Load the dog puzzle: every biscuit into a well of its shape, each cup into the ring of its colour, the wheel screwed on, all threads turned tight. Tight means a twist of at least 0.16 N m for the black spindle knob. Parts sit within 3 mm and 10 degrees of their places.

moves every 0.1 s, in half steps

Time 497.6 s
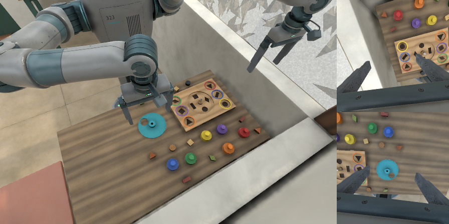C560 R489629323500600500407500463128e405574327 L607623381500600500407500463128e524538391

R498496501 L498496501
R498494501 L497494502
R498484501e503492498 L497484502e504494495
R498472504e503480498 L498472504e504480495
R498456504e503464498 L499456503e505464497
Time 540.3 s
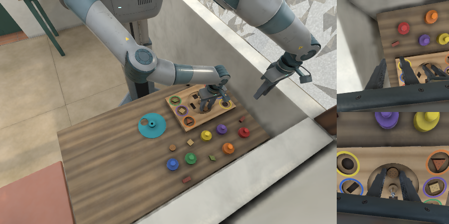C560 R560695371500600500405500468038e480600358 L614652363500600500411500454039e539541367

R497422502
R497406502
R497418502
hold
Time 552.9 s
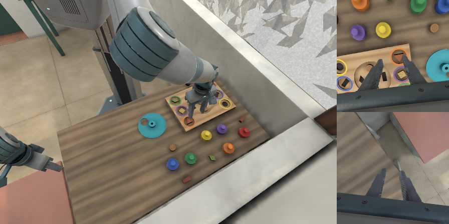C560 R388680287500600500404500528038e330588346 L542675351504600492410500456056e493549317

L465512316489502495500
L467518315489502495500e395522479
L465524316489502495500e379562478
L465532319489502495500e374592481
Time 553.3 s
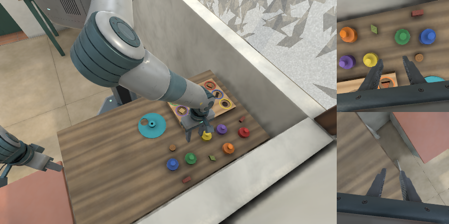C560 R388680287500600500404500528038e330588346 L537679317507599487410500457056e477549314

Re508504502 L463536320e384610489
L462548325e418608497
L464554332497502499500e453600502
L468558355
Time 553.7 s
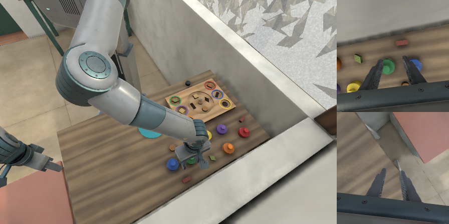C560 R388680287500600500404500528038e330588346 L531687289507599485409500458056e462564312

L478554392
L486542432e500568507
Le499550506
hold
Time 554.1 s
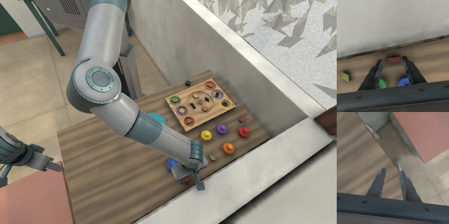C560 R388680287500600500404500528038e330588346 L529694277507599485409500458056e461575313

L497498499
hold
L499496503
hold
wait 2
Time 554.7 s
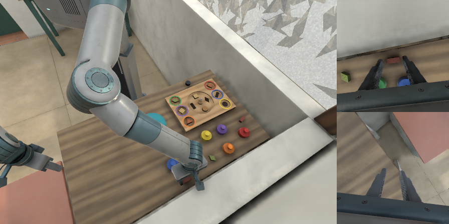C560 R388680287500600500404500528038e330588346 L529694277507598484409500458056e461576313

L502496503
hold
hold
hold
hold
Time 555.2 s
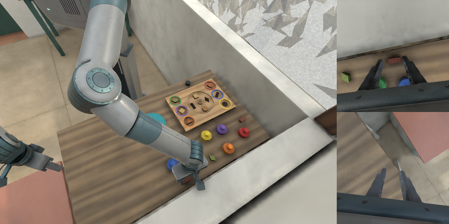C560 R388680287500600500404500528038e330588346 L530694277507598484409500458056e461576314

L495512503500494500500
L493526504500490500500
L494530506500490500500
L496522505
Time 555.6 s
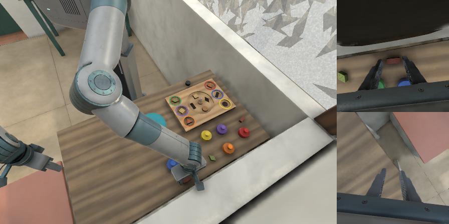C560 R388680287500600500404500528038e330588346 L529697277508598485411500455056e461578314

hold
hold
hold
L499496503500500500481
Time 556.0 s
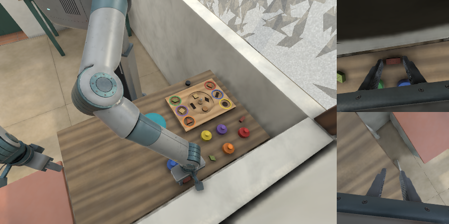C560 R388680287500600500404500528038e330588346 L529699277508598485412500453056e461580314

hold
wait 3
L499496503500500500497
hold
hold
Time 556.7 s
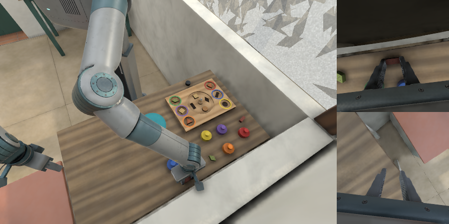C560 R388680287500600500404500528038e330588346 L529699277508599485412500453039e462580314

hold
hold
L497496502
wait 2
L498476511500506500500
L500454524500516500500
L507426560500534500500e478468496
L513410598500552500500e478464496
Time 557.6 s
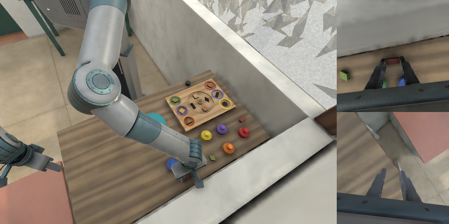C560 R388680287500600500404500528038e330588346 L529696279507599485409500458039e460576314

L521414631500564500500
L523426649500570500500
L526448664500574500500
L525464669500574500500
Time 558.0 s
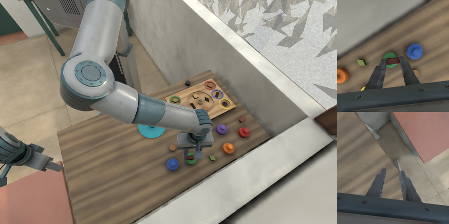C560 R388680287500600500404500528038e330588346 L533682302501599483400500495039e460571313

L528478674500574500500
L526488675501574502500
L526498675501574502500
L526506675500574500500
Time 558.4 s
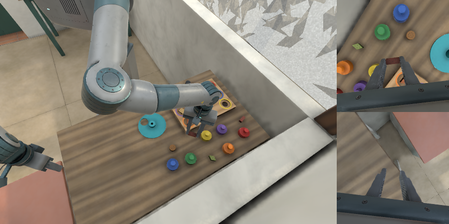C560 R388680287500600500404500528038e330588346 L537680329494599484406500535039e469578314

L526514675500574500500
L526522675500574500500
L526530671500572500500
L526536664500570500500
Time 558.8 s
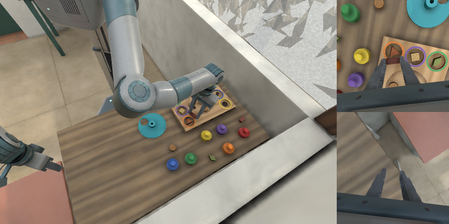C560 R388680287500600500404500528038e330588346 L541684357488598488428500569039e483594320

L520536634500558500500
L514532599500544500500
L507520558500526500500
L503510529
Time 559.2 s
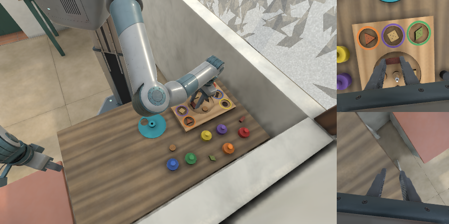C560 R388680287500600500404500528038e330588346 L544689374485598491448500586039e491607327

hold
hold
hold
L498506501
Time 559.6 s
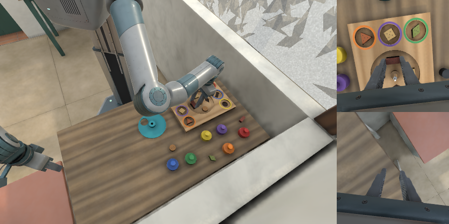C560 R388680287500600500404500528038e330588346 L544691376485598492451500587039e492609328

L497516502
L497522502
L497520502
L498516501
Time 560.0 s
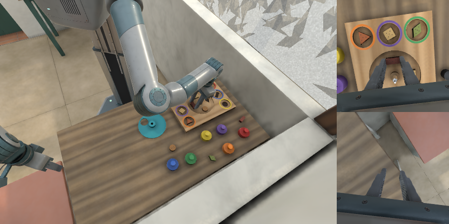C560 R388680287500600500404500528038e330588346 L544694376485598492451500587039e491610329

L498510501
hold
hold
hold
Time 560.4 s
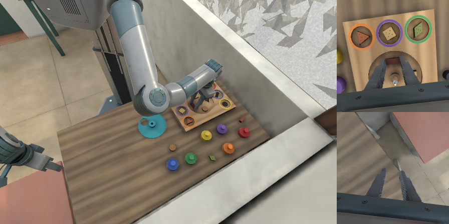C560 R388680287500600500404500528038e330588346 L544696376485598492451500587039e491611329

hold
L499496503500502500508
hold
hold
hold
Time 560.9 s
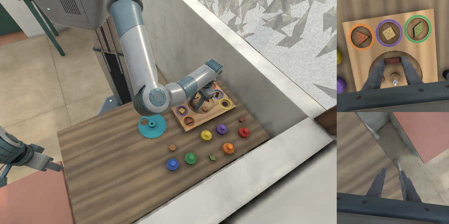C560 R388680287500600500404500528038e330588346 L544696376485598492452500588047e491611329

L498484501
L498464501
L490440485501498497500
L475424456503494493500
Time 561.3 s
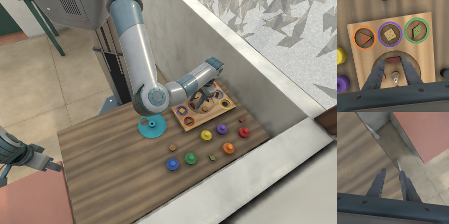C560 R388680287500600500404500528038e330588346 L544692375485599492452500588047e491609328

L455430419505488489500
L439454384508484487500e357432449
L429484362508482487500
L424506351508482487500
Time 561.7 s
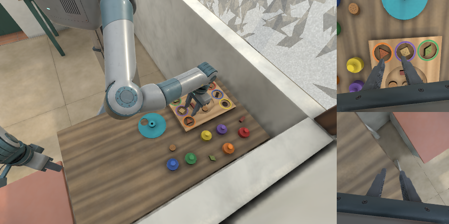C560 R388680287500600500404500528038e330588346 L535684356492600495444499583047e472598320

L424518348508482487500
L423524349508482487500
L423530349507482488500
R499496503 L421536351504482492500
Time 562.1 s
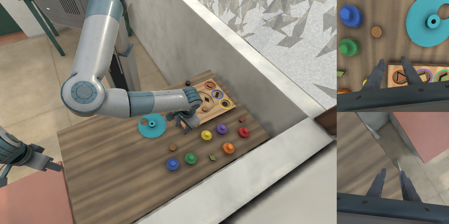C560 R388680287500600500404500528038e330588346 L523689332499600500436499577047e448590318

L428536368501484494500
L442532397499486498500
L461524432
hold
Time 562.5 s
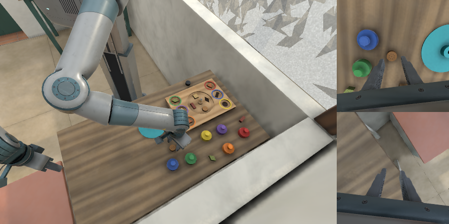C560 R388680287500600500404500528038e331588346 L514694316500600501431499572047e439588319

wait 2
L498496501
hold
L498498501
L499512503
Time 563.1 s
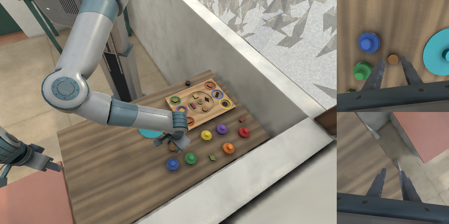C560 R388680287500600500404500528038e331588346 L514695314500600500431500572047e438588319

L498524504
L498526504
L498518504
hold
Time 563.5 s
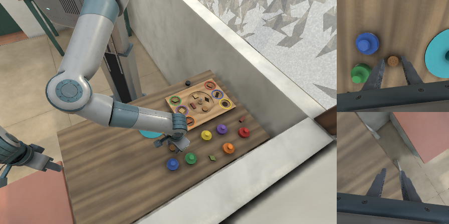C560 R388680287500600500404500528038e331588346 L513699315500600500431500572047e439591320

hold
hold
L498498501500500500481
hold
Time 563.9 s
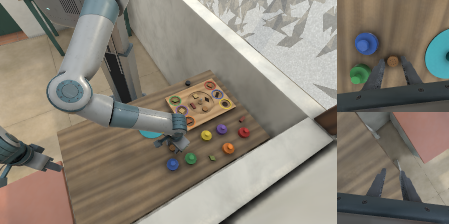C560 R388680287500600500404500528038e331588346 L513699315500600500431500572032e439591320

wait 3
L499496503500500500497
hold
hold
L508482512
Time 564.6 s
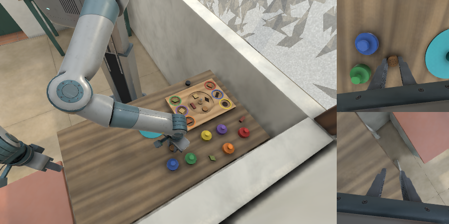C560 R388680287500600500404500528038e331588346 L513699315500600500431500572031e439591320

L523468523
L555452550
L587446576
L612450595
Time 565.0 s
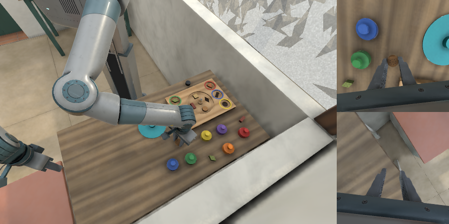C560 R388680287500600500404500528038e331588346 L523693322500600500431500572031e444590319

L624458605
L626464608
L627470610
L628474611
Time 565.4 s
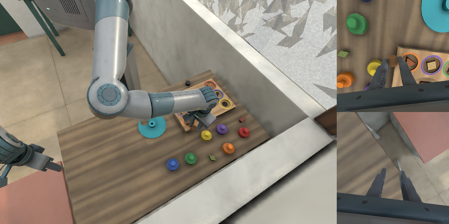C560 R388680287500600500404500528038e331588346 L543688339499600500431499572031e463593318

L628480611
L630484610
L630488610
L631492612
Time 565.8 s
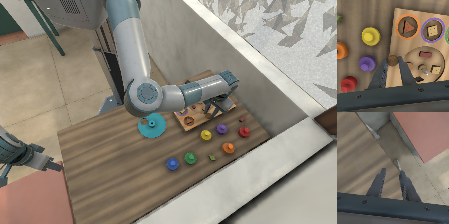C560 R388680287500600500404500528038e330588346 L561686354499600500431499572031e486598322

L628498611
L627506610
L622514606
L600520587
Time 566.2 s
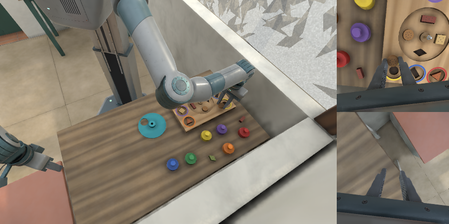C560 R388680287500600500404500528038e330588346 L582687372499600500431499572031e509602332

L574520563
L542514537
hold
hold
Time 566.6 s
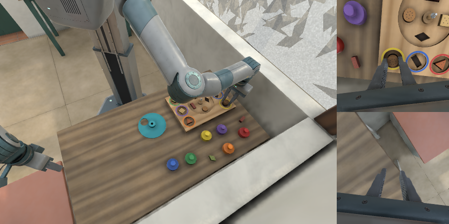C560 R388680287500600500404500528038e330588346 L591691380499600500431499572031e519604340

hold
hold
hold
L499506503
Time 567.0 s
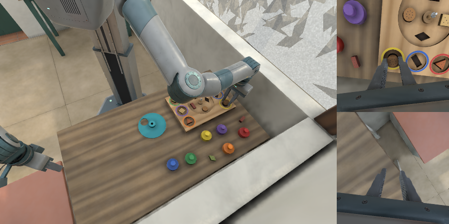C560 R388680287500600500404500528038e330588346 L591691380500600500431500572031e519605340

L499514503
L498518501
L498516501
L498510501
